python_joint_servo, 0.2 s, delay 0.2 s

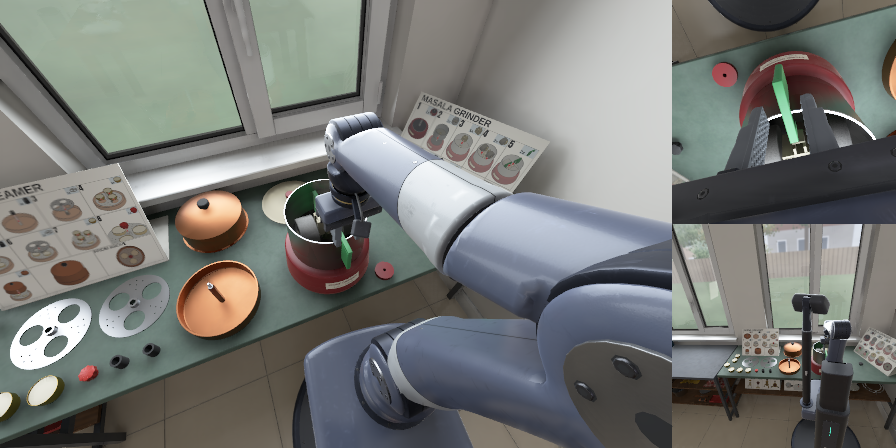R joints -8 -6 111 1 74 -3, 307 40 274, 0 2 -100, -19 98 2, 33. Torso joints 421. Base. Camera 12 136 719, 59 -15 -79, -24 -97 0
arm.servo_j([-0.143, -0.102, 1.941, 0.021, 1.299, -0.056])
arm.gripper.move(0.033)
torso.move(0.421)
base.move(0.000, 0.000, 0.000)

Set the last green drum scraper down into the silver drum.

arm.servo_j([-0.160, -0.094, 1.943, 0.005, 1.289, 0.005])
